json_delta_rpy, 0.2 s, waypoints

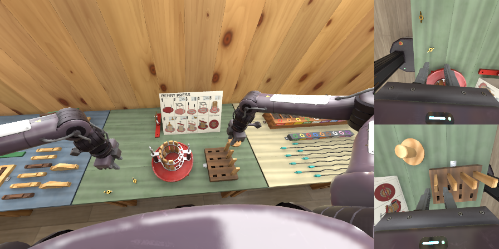R 469 -293 167, -1 1 -100, -100 3 1, 29. L 377 284 221, 1 0 -100, 100 -3 1, 34. Base. Camera 131 -8 778, 61 -6 -79, -10 -99 0

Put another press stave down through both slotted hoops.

{"right": {"position": {"x": 0.6, "y": 1.7, "z": -12.6}, "rotation": {"roll": -0.6, "pitch": -0.4, "yaw": 0.5}}, "left": {"position": {"x": -0.2, "y": 0.0, "z": 0.1}, "rotation": {"roll": -0.1, "pitch": 0.0, "yaw": 0.0}}, "base": {"forward": -0.1, "left": 0.0, "turn_left": 0.0}}
